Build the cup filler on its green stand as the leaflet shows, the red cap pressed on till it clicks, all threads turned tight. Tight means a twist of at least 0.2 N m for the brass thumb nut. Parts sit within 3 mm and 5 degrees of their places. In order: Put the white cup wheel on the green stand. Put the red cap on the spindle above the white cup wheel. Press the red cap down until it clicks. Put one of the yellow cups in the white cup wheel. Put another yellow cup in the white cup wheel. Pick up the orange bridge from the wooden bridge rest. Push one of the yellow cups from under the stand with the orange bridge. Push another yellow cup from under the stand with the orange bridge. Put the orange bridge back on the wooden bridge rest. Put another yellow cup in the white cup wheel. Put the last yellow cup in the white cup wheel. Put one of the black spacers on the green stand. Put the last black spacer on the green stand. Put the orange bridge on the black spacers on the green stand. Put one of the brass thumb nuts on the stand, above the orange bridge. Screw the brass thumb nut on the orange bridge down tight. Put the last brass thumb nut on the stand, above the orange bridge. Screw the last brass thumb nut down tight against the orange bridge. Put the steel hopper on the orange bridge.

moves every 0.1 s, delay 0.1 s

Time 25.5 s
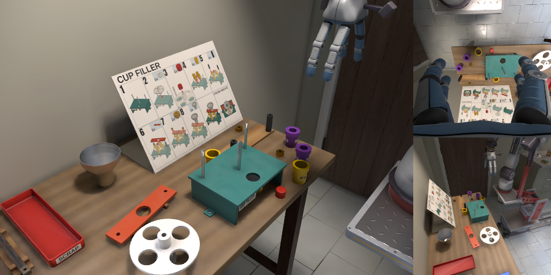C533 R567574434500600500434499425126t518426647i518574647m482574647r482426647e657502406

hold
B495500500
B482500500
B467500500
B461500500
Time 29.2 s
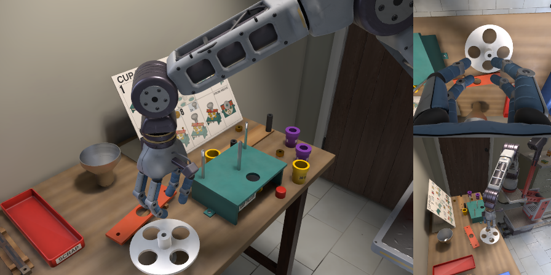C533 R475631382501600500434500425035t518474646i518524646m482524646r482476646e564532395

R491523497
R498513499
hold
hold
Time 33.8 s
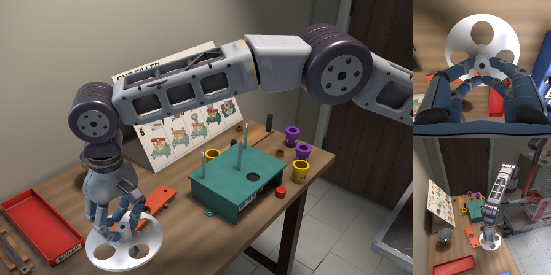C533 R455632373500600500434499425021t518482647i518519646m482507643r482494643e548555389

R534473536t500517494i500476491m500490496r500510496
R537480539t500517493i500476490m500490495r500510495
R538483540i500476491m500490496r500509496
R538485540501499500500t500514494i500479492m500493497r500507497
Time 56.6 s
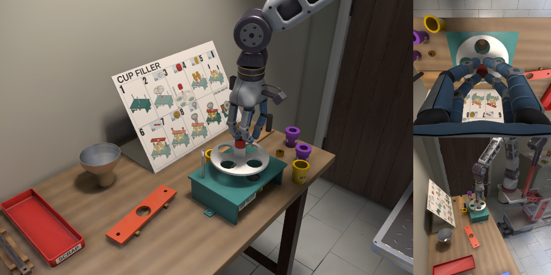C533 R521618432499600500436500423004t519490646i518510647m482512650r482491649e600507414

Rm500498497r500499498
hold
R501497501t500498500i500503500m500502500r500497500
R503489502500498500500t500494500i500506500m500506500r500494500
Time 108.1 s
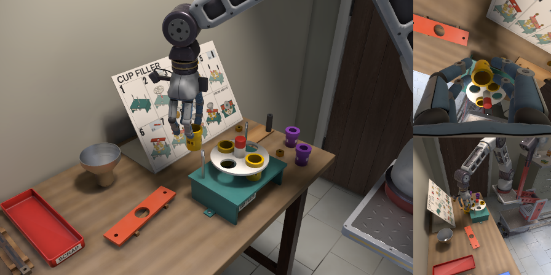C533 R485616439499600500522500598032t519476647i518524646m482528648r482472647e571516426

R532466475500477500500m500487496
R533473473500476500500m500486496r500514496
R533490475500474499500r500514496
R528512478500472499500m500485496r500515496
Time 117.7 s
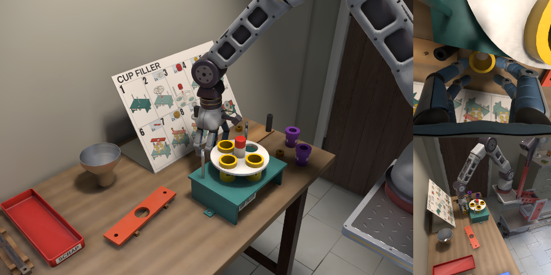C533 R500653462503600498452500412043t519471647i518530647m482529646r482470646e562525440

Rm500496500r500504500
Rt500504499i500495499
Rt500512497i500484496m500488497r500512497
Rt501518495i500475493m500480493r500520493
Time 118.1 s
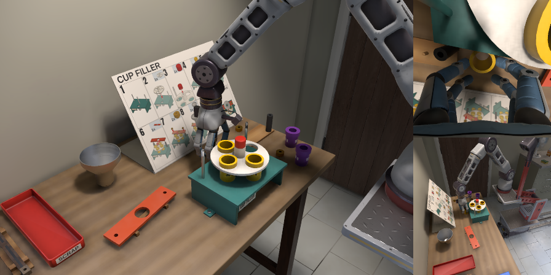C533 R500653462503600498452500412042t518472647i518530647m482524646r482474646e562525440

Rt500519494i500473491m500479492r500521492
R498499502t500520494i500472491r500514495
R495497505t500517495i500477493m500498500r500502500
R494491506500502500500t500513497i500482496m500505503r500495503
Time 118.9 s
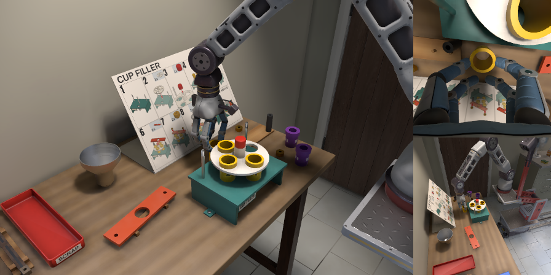C533 R498643463503600498442500419040t518473647i518530647m482515644r482484644e565522440

R503447498500526500500t500504499i500493499m500506501r500494501
R508448496500527500500
R515450492500527500500m500502500r500498500
R523454487500528500500t500508498i501488497m500496499r500503499
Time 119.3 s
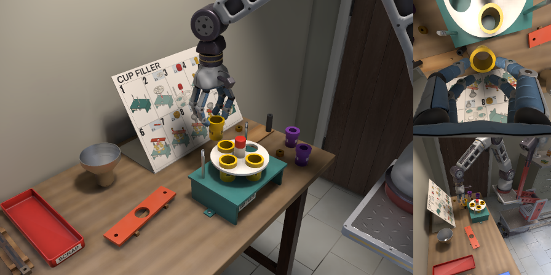C533 R501621462501600497416500446041t518473647i518530647m482521646r482478646e576514436

R530459483500527500500t500511497i501484496m500492498r500508498
R535464480499527500500i501482495m500491497r500509497
R538468478499526500500i501484496m500495498r500506498
R537482478500528499500t500509498i501486497m500499500r500501500
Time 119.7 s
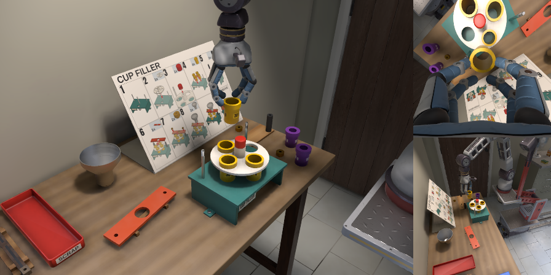C533 R514605455500600497402499482040t518473647i518529647m482514643r482485643e593505429

R535502480500531499500t500508498i501489498m500504502r500496502
R526523486499529499500t500506498i501491498m500506502r500494502
R513539492499522500500t500505499i501492499m500506502r500494502
R503543498500513500500i501493499m500505501r500495501
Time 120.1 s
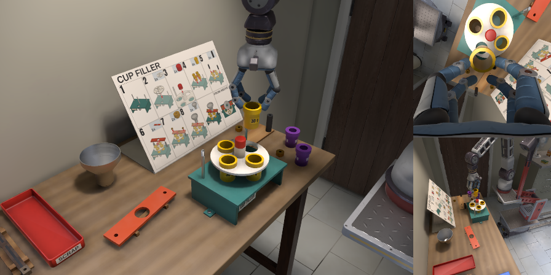C533 R526607448499600496402500522040t518473647i518530647m482517645r482482645e606501424

R500534500500506500500t500507498i501490498m500501500r500499500
R500519500t500508498i501488497m500497499r500503499
R500508500t500509498i501486497m500495499r500505499
Rt500510497i501485496m500495498r500505498
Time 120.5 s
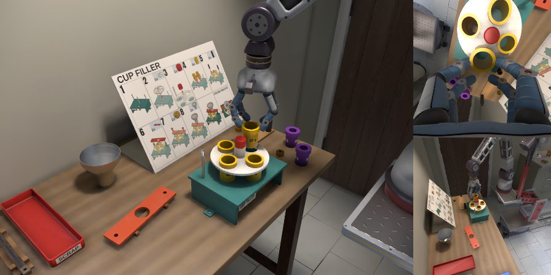C533 R526620448499600496405500530040t518473647i518530647m482518645r482481645e601502426

Ri501486497m500497499r500503499
R500500500t500508498i501488497m500501500r500499500
R501502500t500507499i501489498m500503501r500497501
R502504501t500506499i501490498
R502506502500500501500i501490498r500497501
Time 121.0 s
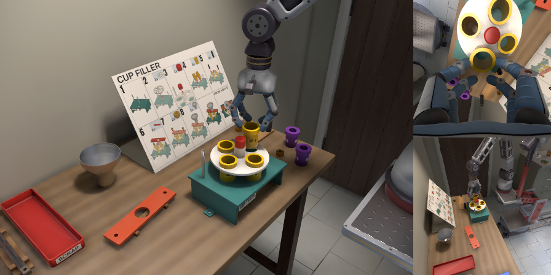C533 R526620448499600496405500530040t518473647i518529647m482516644r482483644e600502426

R501507501i501491498m500502501
R500509500i501491498
R500511500i501491498
R500516500i501491498
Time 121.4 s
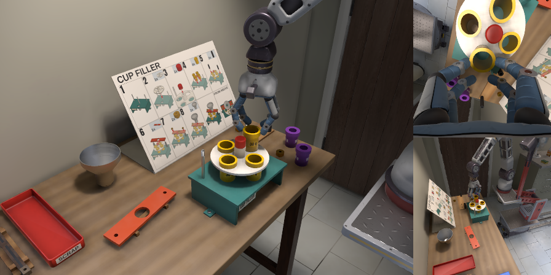C533 R527623448498600496405499530040t518473647i518529647m482518645r482480645e599503426

R500522500i501491498
R500523500i501491498
R500517500i502491498r500499500
R500509500i502491498
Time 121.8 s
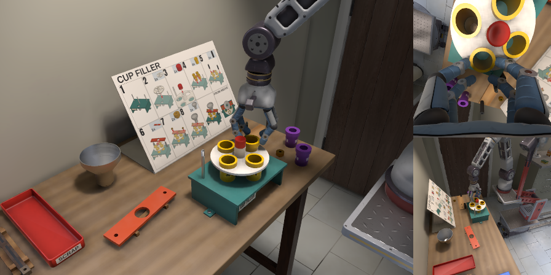C533 R527631448498600496405499530040t518473647i518529647m482519645r482480645e594505428

R500504500i502491498
Ri502491498
Rt500507498i502490498r500501500
Ri502490498m500499500
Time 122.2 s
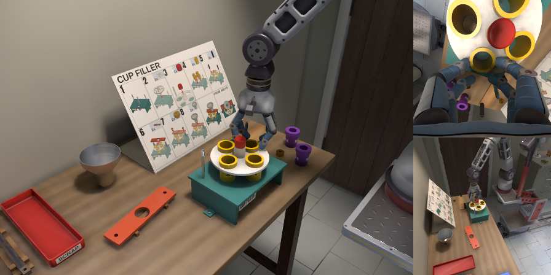C533 R527634448498600496405499530040t518473647i518529647m482519645r482479645e593505429

Rt500504499i501495499
Rt500500501i500499500m500501500r500499500
Rt500499500i500501500
Rt500499500m500502500r500498500
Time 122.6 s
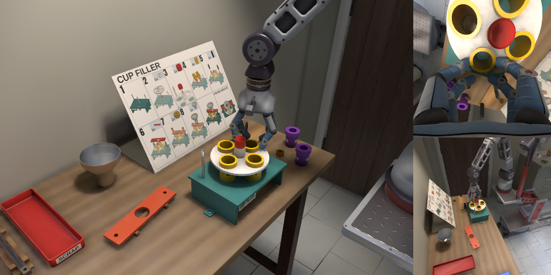C533 R527634448498600496405499530042t518472648i518530647m482519645r482480645e593505429

Ri500501500m500502500r500498500
Rt500499500i500501500m500502500r500498500
Rt500496499i500505499m500506500r500494500
Rt500494500i500506500m500511501r500491501
Rt500496500i500504500m500511501r500491501
Rt500499500i500501500
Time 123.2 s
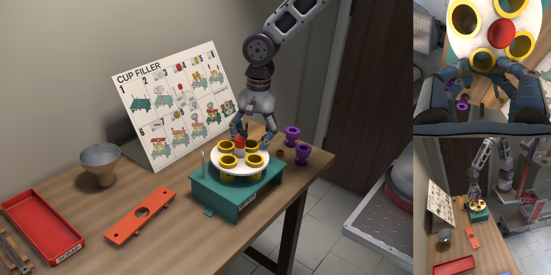C533 R527634448498600496405499530053t518467647i518536647m482527646r482472646e593505429

Ri500498499
Rm500502500r500498500
Ri500498500
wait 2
R500489500500498500500
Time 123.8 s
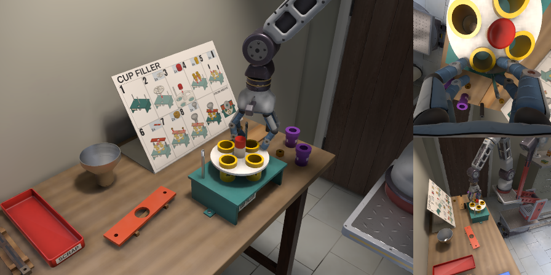C533 R527634448498600496405499530051t518467647i518534647m482533646r482467646e593505429

R500477501499495500500
R499462503497490500500
R496454507496484500500
R491456518495478500500
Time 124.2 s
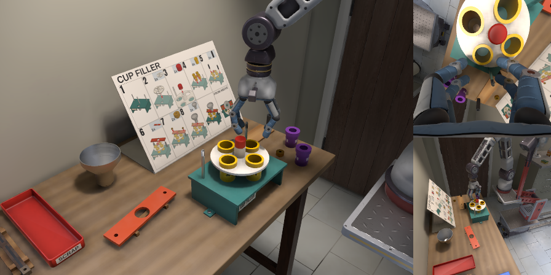C533 R527622449498600494402500520051t518467647i518534647m482533646r482467646e598503427

R486470530494475499500
R481495539494476499500
R480518542495480499500
R481535539495483499500
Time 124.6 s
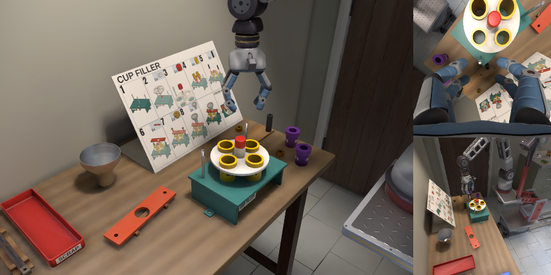C533 R520614461502599486401500487051t518467647i518534647m482533646r482467646e595505432

R485542533496484499500
R489547523497487500500
R492548515498490500500
R496540508499494500500
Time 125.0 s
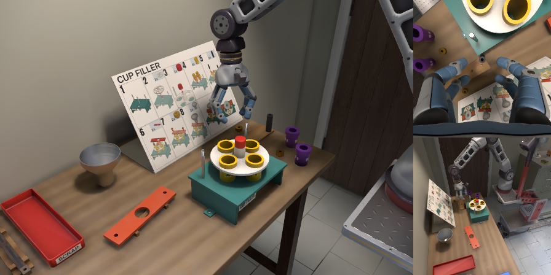C533 R515631473507598481406500467051t518467647i518534647m482533646r482467646e579515445

R499528503500496500500
R500514500
hold
hold
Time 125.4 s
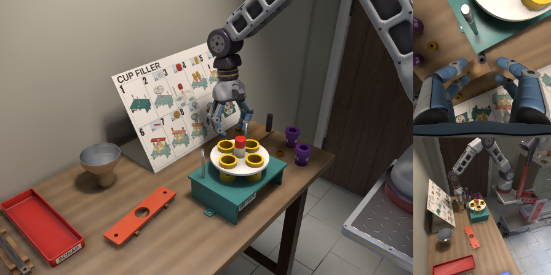C533 R514642474508598481408500462051t518467647i518534647m482533646r482467646e572521450

hold
R501507500t500503499i500498500m500499500r500501500
R501515501t500506499i500495500m500495500r500505500
R501521501t500509500i500491500m500492500r500508500
R501521500t500504500i500495500m500490500r500510500
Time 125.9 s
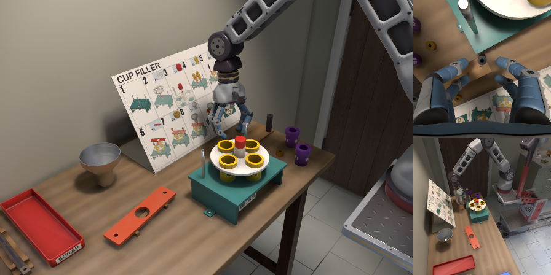C533 R514644475508598481408500462047t518469646i518532647m482532646r482468646e571522450

R500517500t500504500i500495500m500495500r500504500
R500512500t500504500i500495500m500496500r500504500
R500506500t500505499i500493499m500495499r500504499
Rt500501500i500499500m500499500r500500501
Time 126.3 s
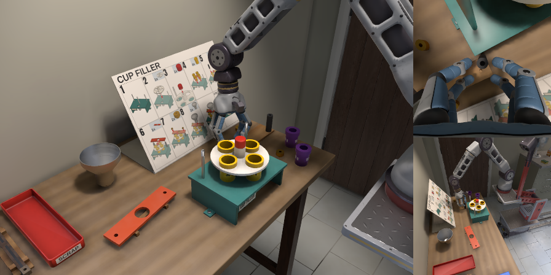C533 R514652475508598481408500462033t518476646i518525647m482524646r482476646e568525452

Rt500502500i500497499m500497500r500502500
Rt500507498i500490497m500490497r500510497
Rt500502500i500498500m500499500r500502500
Rt500503501i500497501m500498501r500503501
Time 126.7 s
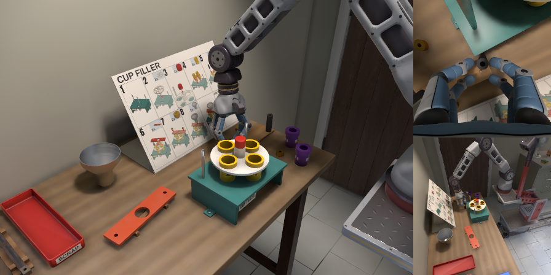C533 R514652475508598481408500462023t518480646i518519646m482519646r482480646e568525452

Ri500499502m500499502r500501502
Rt500503501i500497501r500503501
Rt500505500i500495500m500495500r500505500
Rt500503500i500499500m500498500r500503500
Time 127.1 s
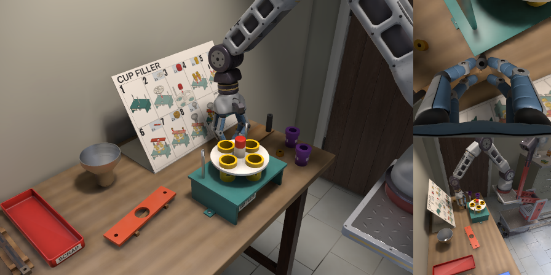C533 R514652475508598481408500462017t518483647i518516647m482516647r482483647e568525452

Rt500507497i500489496m500490496r500510496
Rt500513493i500479490m500482491r500518491
R500499500t500517491i500472486m500477488r500523488
R500493500i500474487m500484491r500516491
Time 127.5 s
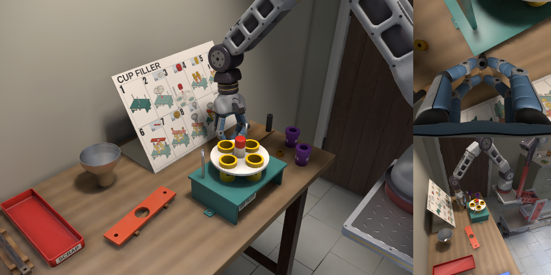C533 R514652475508598481408500462013t518486646i518515647m482506643r482493643e568525452

R500485500t500518492i500473487m500484492r500516492
R500476500
R499469500
R499459500
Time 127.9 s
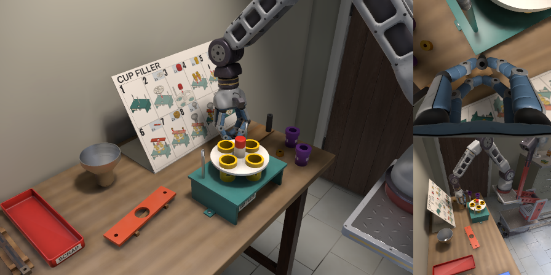C533 R514647475508598481407500462012t518486646i518514646m482505643r482494643e570523451

R500452500
R501449499
R501450498
R504451494
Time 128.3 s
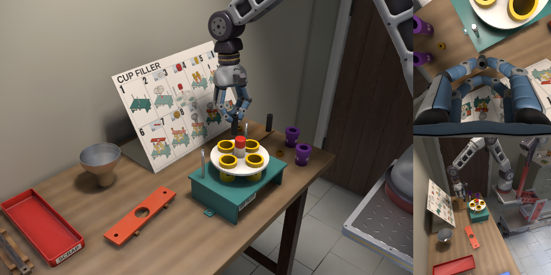C533 R514628475508598481408500462012t518486646i518514646m482505643r482494643e578516446

R507453488
R514465477
R518479470
R514497476
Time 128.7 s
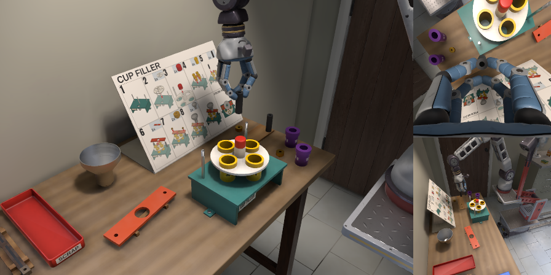C533 R518609469508598481408500462012t518486646i518514646m482505643r482494643e588509439

R507508488
R502510497
hold
hold
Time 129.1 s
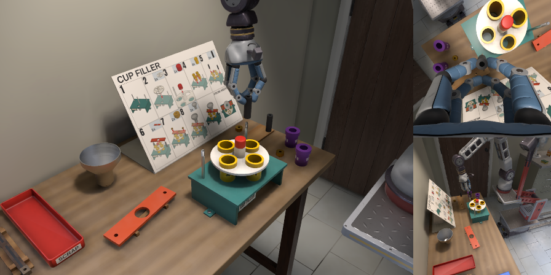C533 R522610463508598481408500462012t518486646i518514646m482505643r482494643e592507436

R500500500
hold
R500503500
R500506500499500500500
R500508500
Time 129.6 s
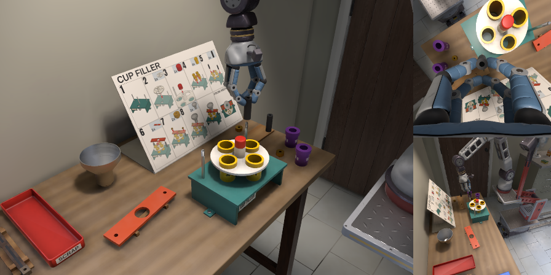C533 R522611463508598481408500462012t518486646i518514646m482505643r482494643e591507436

R500508500
R500509500
R500511500
R500518500
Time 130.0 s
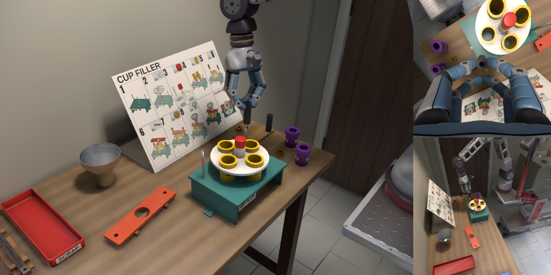C533 R522614463508598480408500462012t518486646i518514646m482505643r482494643e590508437

R500525500
R500529500
R500529500
R501529500
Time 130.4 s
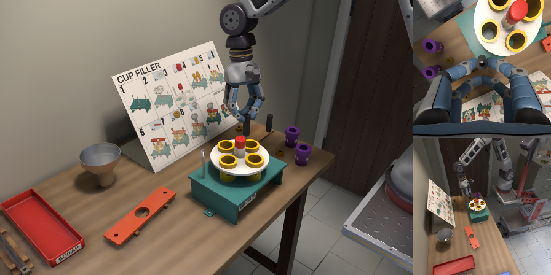C533 R522625463508598480408500462012t518486646i518514646m482505643r482494643e586510439

R500526500
R500520500
R500513500
hold
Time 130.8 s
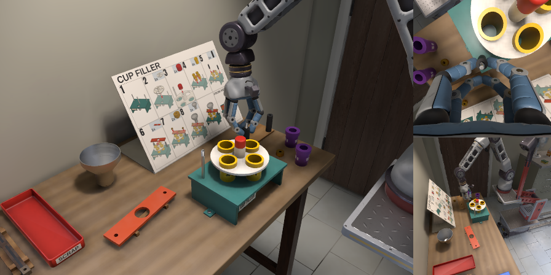C533 R522635463508598480408500462012t518486646i518514646m482505643r482494643e581513441

R500501500
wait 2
R500500500t500509496i500486494m500492496r500508496
R500501500t501500500i500499500m500499500r500501500
Rt500499500i500501500m500501500r500499500
hold
Rt499500500i500501500m500501500r500500499
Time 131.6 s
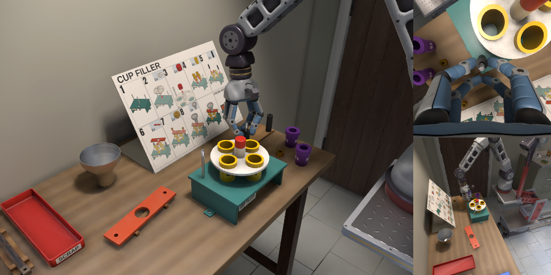C533 R522636463508598480408500462017t518484646i518517647m482507643r482493643e580513442

Rt500499500r500499500
Rt500495499i500504499m500505500r500495500
Rt500493500i500506500m500510502r500490502
R500499500t500495500i500505500m500512502r500489502
R500497500t500499501m500509503r500491503
R500489500m500506502r500494502
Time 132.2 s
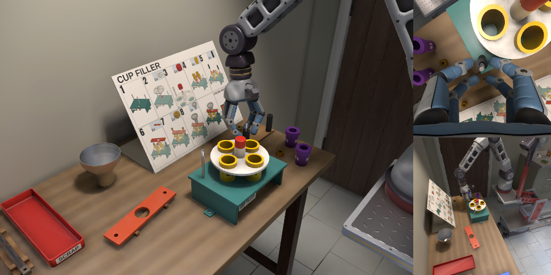C533 R522636463508598480408500462027t518478646i518521646m482515645r482484645e580513442

R500479500501500501500
R500464500502500501500m500502500
R502456503504500501500r500499500
R509464517505500501500
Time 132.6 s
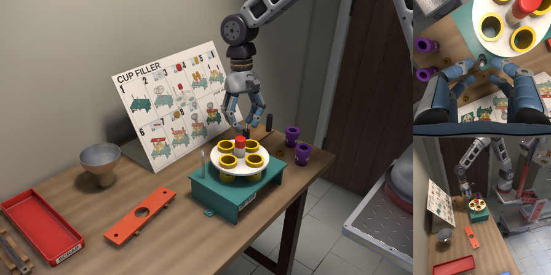C533 R522627463507598481408499462028t518478647i518522646m482521647r482479646e585510439

R516481532505500502500
R521503542504500502500
R523517544504500501500
R523526545504500501500
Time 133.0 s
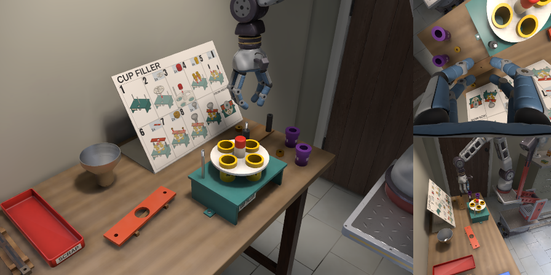C533 R527618474504599488408499462028t518478647i518522646m482522646r482478646e593507439

R523527545505499501500
R523527545505499502500
R523526545504500502500
R523525545504500501500
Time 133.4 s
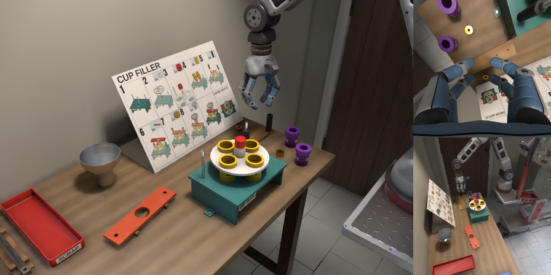C533 R536629493502600494408500461028t518478647i518522646m482522646r482478646e592510448

R522524543504500501500
R517519534504500501500
R512513524503500501500
R506507512
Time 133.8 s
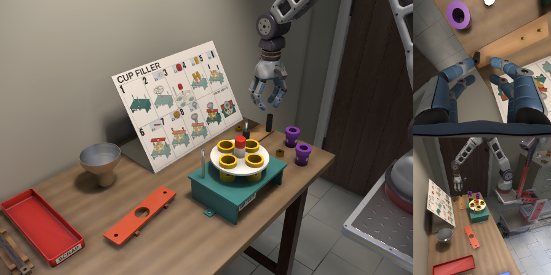C533 R545639511500600498408500462028t518478647i518522646m482522646r482478646e592514458

hold
hold
hold
hold
R500507500
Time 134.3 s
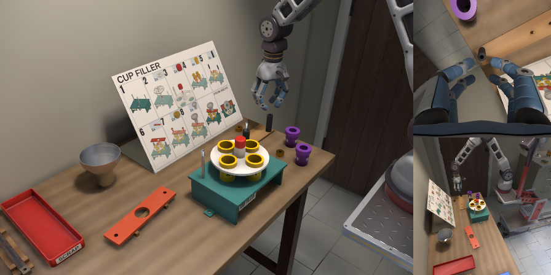C533 R546641514500600500408500461028t518478647i518522646m482522646r482478646e592515460

R500515501
R500521501
R500521500
R500518500
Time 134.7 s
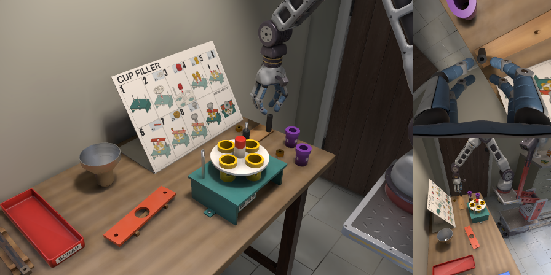C533 R546646514500600500408500461028t518478647i518522646m482522646r482478646e590517463

R500513500
hold
hold
R500500499
